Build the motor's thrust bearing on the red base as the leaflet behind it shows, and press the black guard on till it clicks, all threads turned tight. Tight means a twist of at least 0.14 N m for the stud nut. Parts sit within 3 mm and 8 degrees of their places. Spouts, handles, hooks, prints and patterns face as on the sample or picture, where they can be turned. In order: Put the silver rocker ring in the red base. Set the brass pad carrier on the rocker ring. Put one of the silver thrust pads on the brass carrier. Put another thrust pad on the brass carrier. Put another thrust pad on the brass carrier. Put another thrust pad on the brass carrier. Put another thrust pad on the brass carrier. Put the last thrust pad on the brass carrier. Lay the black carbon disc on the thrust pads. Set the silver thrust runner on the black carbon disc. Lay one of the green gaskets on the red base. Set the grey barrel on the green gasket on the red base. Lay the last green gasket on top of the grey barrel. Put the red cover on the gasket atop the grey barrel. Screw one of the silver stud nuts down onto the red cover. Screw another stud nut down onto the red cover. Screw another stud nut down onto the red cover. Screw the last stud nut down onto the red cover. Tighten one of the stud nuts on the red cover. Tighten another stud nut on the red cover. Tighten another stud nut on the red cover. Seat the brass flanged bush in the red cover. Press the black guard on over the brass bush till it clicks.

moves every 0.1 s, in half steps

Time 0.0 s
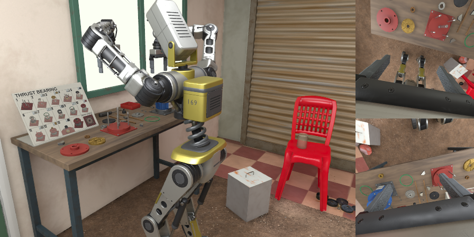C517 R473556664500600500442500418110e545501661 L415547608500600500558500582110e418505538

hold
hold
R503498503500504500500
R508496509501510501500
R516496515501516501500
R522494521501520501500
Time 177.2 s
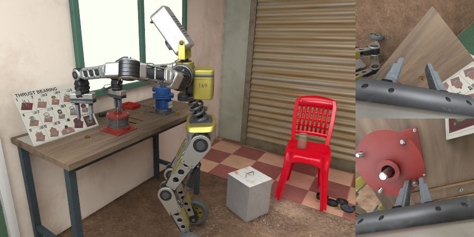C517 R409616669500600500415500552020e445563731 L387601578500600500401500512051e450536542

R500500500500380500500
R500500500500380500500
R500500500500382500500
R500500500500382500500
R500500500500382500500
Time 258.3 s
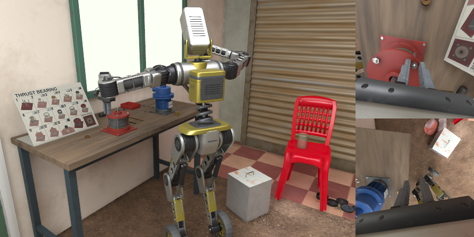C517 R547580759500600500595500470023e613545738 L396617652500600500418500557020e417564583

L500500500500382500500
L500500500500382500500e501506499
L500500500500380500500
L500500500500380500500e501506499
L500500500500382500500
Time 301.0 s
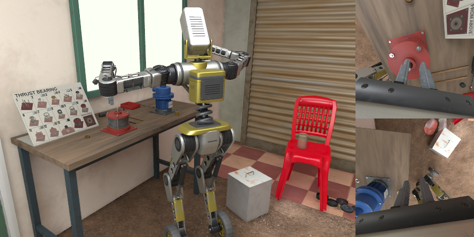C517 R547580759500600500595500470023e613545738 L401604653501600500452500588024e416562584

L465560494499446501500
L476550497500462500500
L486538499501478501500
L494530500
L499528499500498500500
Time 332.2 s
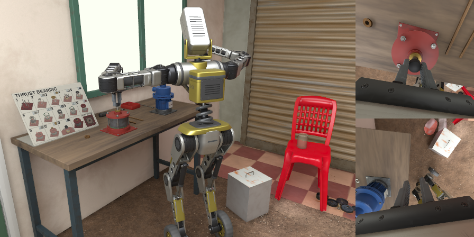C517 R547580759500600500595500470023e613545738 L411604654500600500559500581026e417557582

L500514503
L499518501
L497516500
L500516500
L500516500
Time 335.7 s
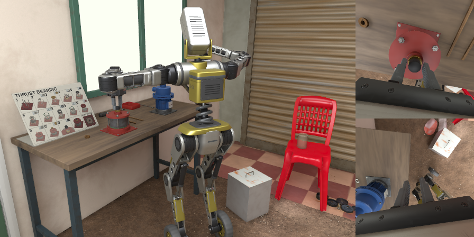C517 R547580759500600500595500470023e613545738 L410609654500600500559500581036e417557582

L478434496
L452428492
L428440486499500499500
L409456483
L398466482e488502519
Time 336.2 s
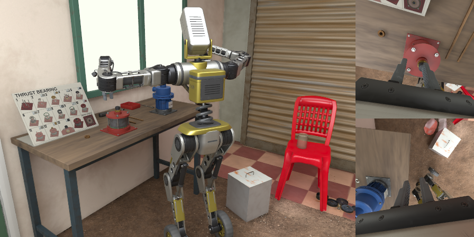C517 R547580759500600500595500470023e613545738 L399594652500600500559500581036e416556584

L393474480
L391476480
L391478480
L393480480
L409482483
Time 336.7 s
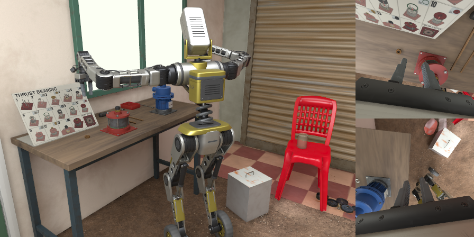C517 R547580759500600500595500470023e613545738 L368587646501600500559499581036e410555593

L426486486
L458492492
L485498498
hold
hold
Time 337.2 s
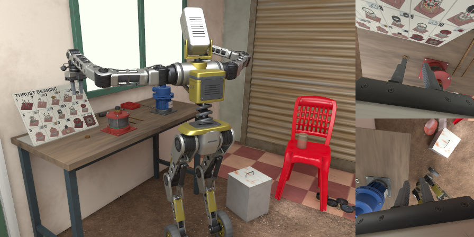C517 R547580759500600500595500470023e613545738 L358585644500600500559500581036e408553599

hold
hold
hold
hold
hold
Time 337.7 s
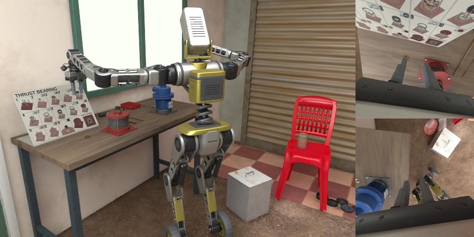C517 R547580759500600500595500470023e613545738 L358585644500600500559500581036e408553598

hold
hold
hold
hold
hold
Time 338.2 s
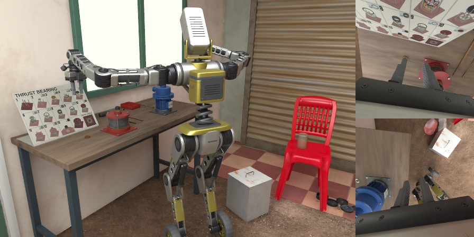C517 R547580759500600500595500470023e613545738 L358585644500600500559500581036e408553598

done
